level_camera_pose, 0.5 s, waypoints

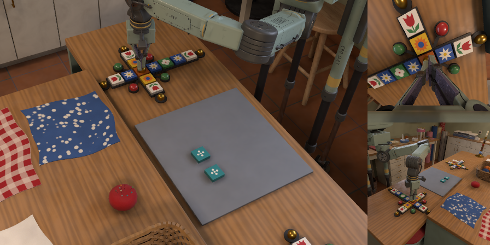R -86 1004 1209, 0 100 0, -99 0 -12, 0. Camera 1054, 4 73 69, 100 -5 0
R479751552500600500401500488000

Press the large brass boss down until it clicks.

R481733554500600500401500487044
